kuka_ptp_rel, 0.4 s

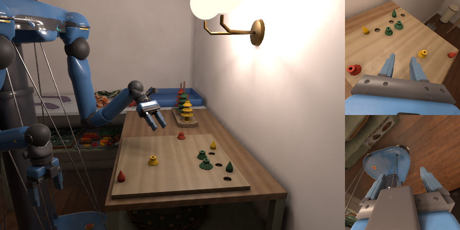R joints 5 -38 143 0 -105 0, 202 -227 763, 0 0 -100, -8 -100 0, 94. L joints -1 -1 133 25 -88 156, 513 114 928, 63 -43 -64, -57 -82 0, 42. Torso joints 585. Base. Camera 794 -830 1276, -22 93 -29, 97 23 1

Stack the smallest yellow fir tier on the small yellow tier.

L: PTP_REL {A1 -12.24, A2 3.86, A3 -7.80, A4 -2.23, A5 4.60, A6 0.68}
